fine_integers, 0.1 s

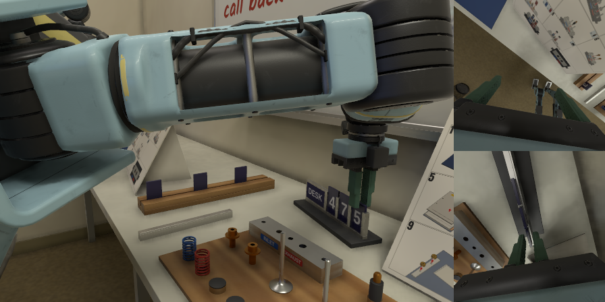R 556 -456 82, -1 0 -100, 77 -63 -1, 16. L 491 323 293, 0 0 -100, 0 -100 0, 110. Base. Camera -89 -581 322, 80 55 -23, 56 -83 0
55550,-45628,8232,-28364,-13463,198,1578,49063,32297,29341,-31412,-20,-2,11000,0,0,0

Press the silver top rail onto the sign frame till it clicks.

55225,-44911,10432,-28589,-13114,95,1879,49051,32307,29350,-31414,-20,-6,11000,5,-3,0
